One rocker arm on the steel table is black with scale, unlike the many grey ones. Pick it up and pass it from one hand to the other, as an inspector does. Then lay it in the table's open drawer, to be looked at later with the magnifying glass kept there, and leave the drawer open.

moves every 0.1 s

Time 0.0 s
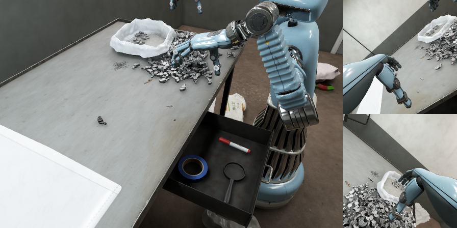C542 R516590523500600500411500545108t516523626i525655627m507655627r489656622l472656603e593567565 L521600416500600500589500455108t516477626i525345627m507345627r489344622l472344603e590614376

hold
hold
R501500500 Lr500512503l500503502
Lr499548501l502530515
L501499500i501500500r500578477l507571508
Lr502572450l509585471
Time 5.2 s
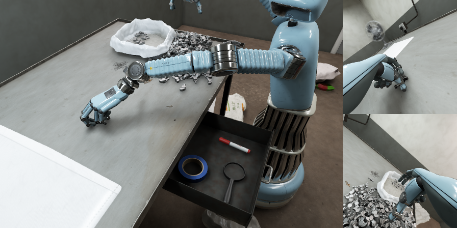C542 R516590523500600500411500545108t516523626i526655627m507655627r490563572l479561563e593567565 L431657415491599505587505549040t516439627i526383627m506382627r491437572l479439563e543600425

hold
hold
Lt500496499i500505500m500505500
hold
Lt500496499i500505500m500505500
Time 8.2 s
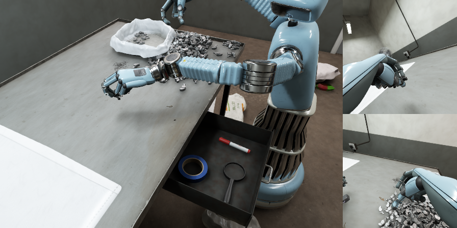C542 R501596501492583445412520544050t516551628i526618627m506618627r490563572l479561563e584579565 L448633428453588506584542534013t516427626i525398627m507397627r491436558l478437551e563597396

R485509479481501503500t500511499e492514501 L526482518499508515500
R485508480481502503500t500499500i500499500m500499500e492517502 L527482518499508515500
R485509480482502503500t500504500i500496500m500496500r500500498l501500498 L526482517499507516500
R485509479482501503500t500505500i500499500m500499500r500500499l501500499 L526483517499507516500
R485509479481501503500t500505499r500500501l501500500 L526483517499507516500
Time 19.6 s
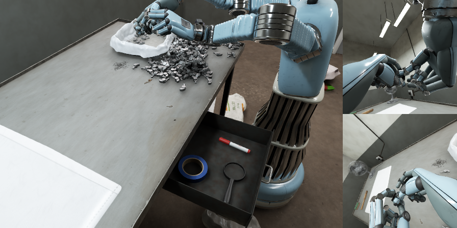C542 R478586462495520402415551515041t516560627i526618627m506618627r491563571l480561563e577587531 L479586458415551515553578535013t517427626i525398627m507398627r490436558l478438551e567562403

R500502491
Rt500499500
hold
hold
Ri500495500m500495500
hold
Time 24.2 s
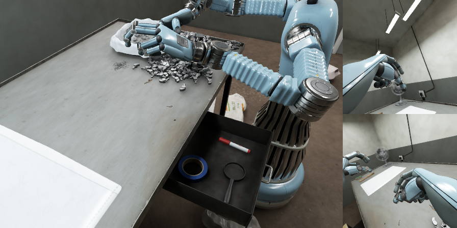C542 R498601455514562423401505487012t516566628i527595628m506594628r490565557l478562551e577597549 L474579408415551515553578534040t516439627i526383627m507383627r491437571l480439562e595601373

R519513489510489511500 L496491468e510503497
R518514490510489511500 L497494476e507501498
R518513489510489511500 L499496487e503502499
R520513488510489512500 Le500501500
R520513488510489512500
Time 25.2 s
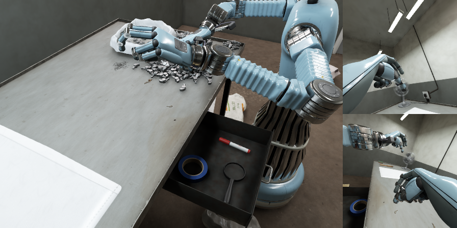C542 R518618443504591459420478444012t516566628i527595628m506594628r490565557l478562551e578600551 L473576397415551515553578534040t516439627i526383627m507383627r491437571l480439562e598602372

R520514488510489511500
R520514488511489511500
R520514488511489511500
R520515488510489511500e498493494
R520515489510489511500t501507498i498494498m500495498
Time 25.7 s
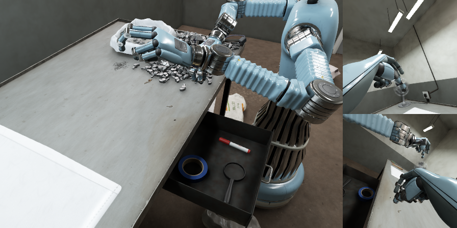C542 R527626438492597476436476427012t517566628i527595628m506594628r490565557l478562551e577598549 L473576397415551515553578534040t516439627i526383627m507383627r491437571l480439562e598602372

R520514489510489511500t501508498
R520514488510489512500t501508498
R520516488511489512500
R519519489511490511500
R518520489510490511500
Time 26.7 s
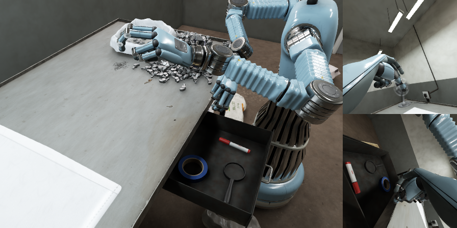C542 R544651426451587503483494402012t517566628i526595628m507594628r490565557l478562551e576597535 L473576397415551515553578535040t516439627i526383627m507383627r491437571l480439562e598602372

R502548490510490510500t501509498m499494498
R497550491508491509500t501510498
R495548493507492508500i498493498
R495540495506494507500e507532488
R496530496504496505500m500494497e508533494
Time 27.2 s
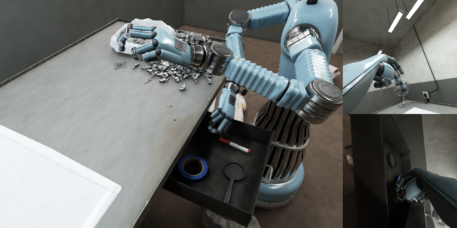C542 R542677421437577508498509400012t517566628i526595628m506594628r490565557l478562551e578610525 L473576397415551515553578534040t516439627i526383627m507383627r491437571l480439562e598602372

R499516498502498502500e505520497
R500505500e502507501
Rt501509497i498494498e500501500
Rt500508497m499495498
Rt500508498
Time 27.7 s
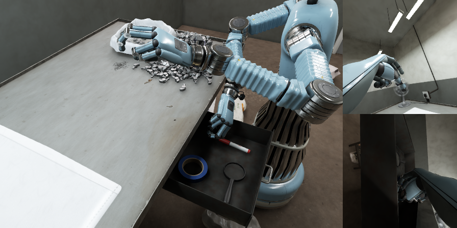C542 R541681421435576508500511401012t517566628i526595628m507594628r490565557l478562551e579615524 L473576397415551515553578534040t516439627i526383627m507383627r491437571l480439562e598602372

Ri499494498
hold
R500499501500500501500
R501498501 L501499501
hold
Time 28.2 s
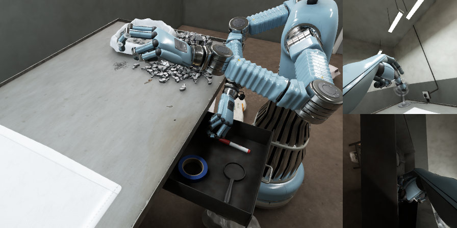C542 R541681421435575508500511401012t516566628i527595628m507594628r490565557l478562551e579616524 L473576397415551515553578534040t516439627i526383627m507383627r491437571l480439562e598602372

hold
hold
R499511500
R497520499e507523498
R498519499e508525499
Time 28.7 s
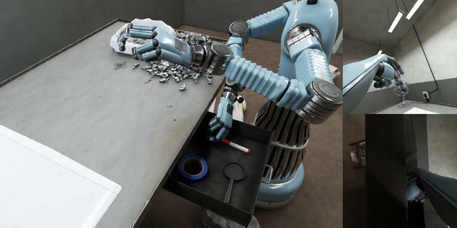C542 R540686420435575508500511401012t516566628i527595628m507594628r490565557l478562551e581620523 L473576397415551515553578535040t516439627i526383627m507383627r491437571l480439562e598602372

R498513500t501509497e506517499
R499509500e505512499
R500508500t501508498e505510499
Re503506500
R500502501
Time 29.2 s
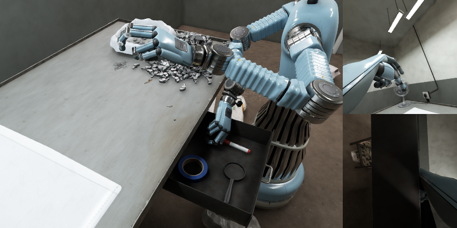C542 R540690420435575508500510401012t517566628i527594627m507594628r490565557l478562551e584627523 L473576397415551515553578534040t516439627i526383627m507383627r491437571l480439562e598602372

Rt501509498
Rt501510498m500494498
R500500500500500500500
hold
Ri498494499
hold
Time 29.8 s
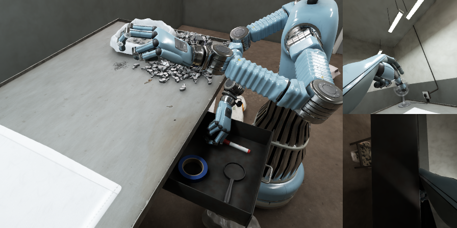C542 R540690420435575508500510401012t517566628i527594628m507594628r490565557l478562551e583627523 L473576397415551515553578534040t516439627i526383627m507383627r491437571l480439562e598602372

R500500500
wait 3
Ri498495498
Rt500501500i499497499m500497499r501500500l499500500
R500501501t500499500i501500500m500501500
Rt500498500i500502500m500503500
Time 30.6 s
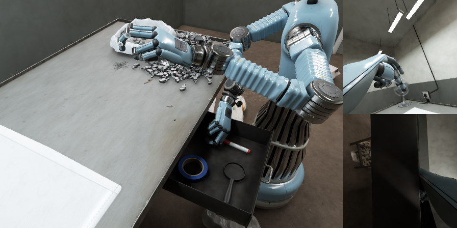C542 R540690420435575508500510401014t517564629i527595628m508594628r491565557l477562551e583627523 L473576397415551515553578534040t516439627i526383627m507383627r491437571l480439562e598602372

Rt500497501i500505500m500505500
R501502501t500494499i500516500m500512499r500499502l500500502
Rt500483497i499529499m500523499r500499505l502497505
Rt500490499i499529499m499519500r500499510l502497506
Rt499500500i498525498m499512500r500500506l501500505
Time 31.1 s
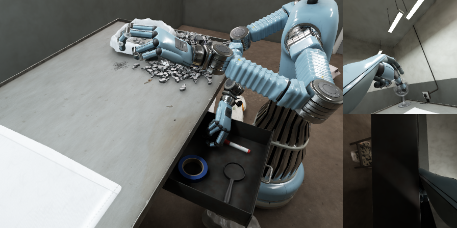C542 R540690420435575507500510400049t517551627i525618626m507617627r491563563l478560556e583627523 L473576397415551515553578534040t516439627i526383627m507383627r491437571l480439562e598602372

R500502500t499502501i499516499r499500503l501501504
Rt500507499r499500503
Rt501505498i499504501l501500502
Rt500504499i501500501r500500503l501501502
Ri502498502r500500503l501501502
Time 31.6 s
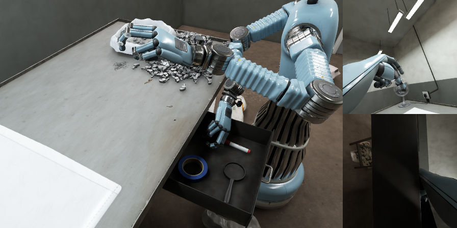C542 R540690420435575507500510400052t516557628i522631625m507621628r490563569l479561560e584627523 L473576397415551515553578534040t516439627i526383627m507383627r491437571l480439562e598602372

Ri503496502l501500502
Ri503494502r500500502
Ri501493502
Ri502492501
Ri502493501
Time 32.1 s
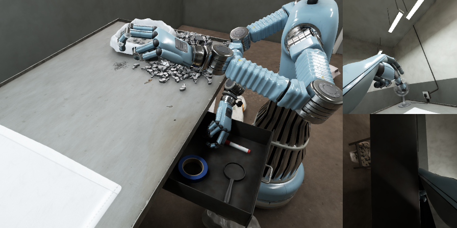C542 R540690419434575506500509400049t516558628i524625627m507621628r491563572l479561563e584627523 L473576397415551515552578534040t516439627i526383627m507383627r491437571l480439562e598602372

Ri502493501
hold
Ri502495500
R499503503
hold
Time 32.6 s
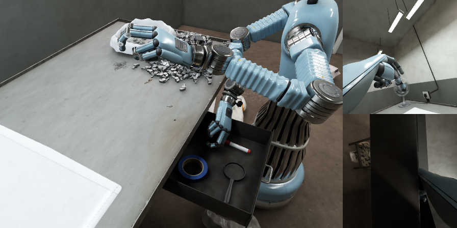C542 R540690420435575507500509400045t516558628i526619627m507621628r491563572l479561563e584627523 L473576397415551515553578534040t516439627i526383627m507383627r491437571l480439562e598602372

R499502502
R499502502i500499501
R499501502i500500501
R500496502
R500488502i500501501
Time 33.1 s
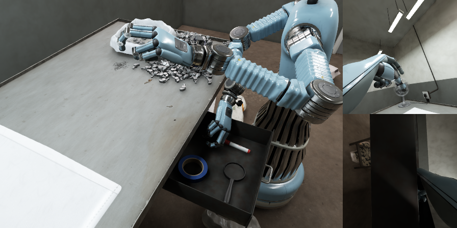C542 R540689420435575507500510400045t516558628i526618628m507621628r491563572l479561563e583626524 L473576397415551515553578534040t516439627i526383627m507383627r491437571l480439562e598602372

R503475502i499501500
R505464503i499502499
R507456505 L501499501
R508450507e489464512
R509449508e489450510
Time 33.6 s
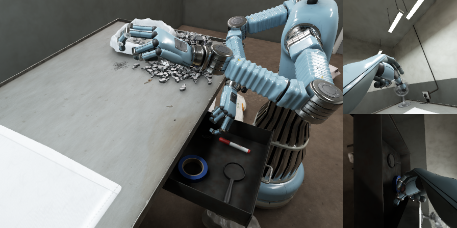C542 R543669422434575507500510401046t516558628i526621627m507621628r491563572l479561563e578613529 L473576397415551515552578534040t516439627i526383627m507383627r491437571l480439562e598602372

R511450509e491438507
R510457509e496439504
R508466507e500455504
R505478504
R502491502
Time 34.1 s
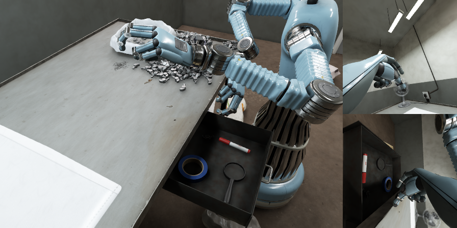C542 R547649426435575507500510401046t516558628i526621627m507621628r491563572l479561563e576589532 L473576397415551515552578534040t516439627i526383627m507383627r491437571l480439562e598602372

R500498501
hold
L501499500
hold
hold
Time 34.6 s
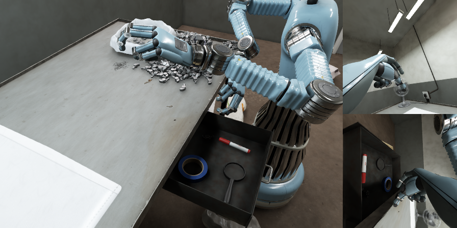C542 R547648426435575508500510401046t516558628i526621627m507621628r491563572l479561563e576588532 L473576397415551515553578534040t516439627i526383627m507383627r491437571l480439562e598602372

hold
hold
hold
hold
hold
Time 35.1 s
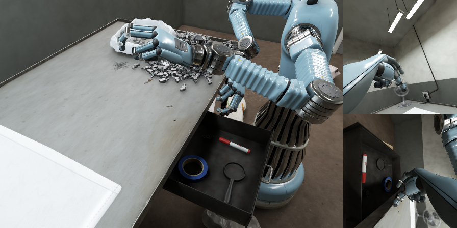C542 R547648426435575508500510401046t516558628i526621627m507621628r491563572l479561563e576588532 L473576397415551515553578534040t516439627i526383627m507383627r491437571l480439562e598602372

done
